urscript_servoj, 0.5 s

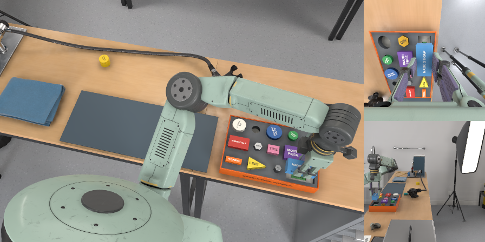R joints 2 116 72 97 61 103 -17, 472 -385 115, 0 1 -100, -100 1 0, 35. Torso joints 580. Camera 88 -147 1000, 45 12 -89, 22 -98 -2
servoj([0.0388, 2.0172, 1.2542, 1.6974, 1.0675, 1.8039, -0.2915])
rq_move(181)
set_torso([0.580])

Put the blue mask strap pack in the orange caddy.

servoj([0.0666, 1.9961, 1.2869, 1.7022, 1.1036, 1.7708, -0.2976])
rq_move(201)
